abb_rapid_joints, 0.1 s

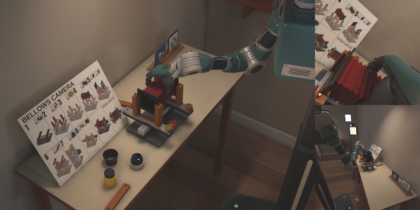R joints 18 12 -43 108 -20 -91 59, 520 -36 195, 16 -6 -99, 93 -33 17, 68, tips 15 3 124, 24 86 125, 6 86 125, -10 42 56, -22 41 51. Torso joints 882. Base. Camera 185 1232 1293, 19 -72 -67, -97 -26 0
MoveAbsJ [18.1,12.2,-42.5,108.0,-19.9,-90.5,59.2], vmax, fine, tool0;
g_MoveTo 67.8;
Set_thumb [14.7,2.9,124.4];
Set_index [23.6,85.5,125.4];
Set_middle [6.0,85.7,125.1];
Set_ring [-10.0,42.4,56.0];
Set_little [-21.7,41.4,50.7];
Set_torso [881.7];
Set_base [0.0,0.0,0.0];

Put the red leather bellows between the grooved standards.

MoveAbsJ [16.7,12.4,-43.2,105.2,-20.9,-87.0,61.3], vmax, fine, tool0;
g_MoveTo 53.3;
Set_thumb [15.8,23.9,123.5];
Set_index [23.0,74.4,124.3];
Set_middle [6.5,75.7,123.1];
Set_ring [-10.5,41.9,56.6];
Set_little [-21.3,41.4,50.7];
Set_base [0.1,0.1,0.0];
